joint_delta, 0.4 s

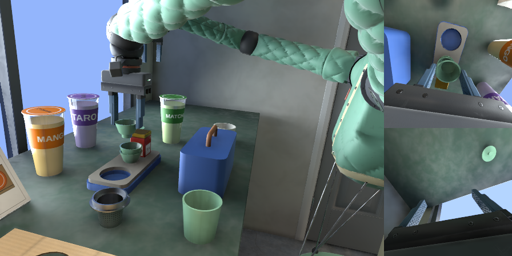R joints 100 21 -83 69 94 -102 49, 939 -62 255, 0 0 -100, 0 100 0, 110. L joints -37 116 34 112 106 -77 -47, 681 474 137, 0 1 -100, 99 14 0, 56. Torso joints 479. Camera 285 1015 327, 36 -89 -29, -92 -40 6

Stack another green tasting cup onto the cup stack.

R500500500501500500501500 L485510500510498522516490
